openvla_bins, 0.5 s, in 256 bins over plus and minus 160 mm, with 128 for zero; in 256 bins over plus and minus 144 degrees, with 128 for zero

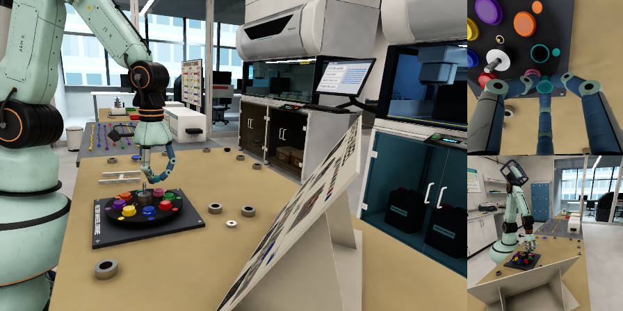R -207 55 721, -3 96 28, 13 -27 95, 19, tips 0 -18 146, 15 9 146, -15 9 146. Base. Camera 328, 4 -96 -27

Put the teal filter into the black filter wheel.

106 145 118 128 128 128 8 128 128 128 128 128 128 128 128 128 128 128 128
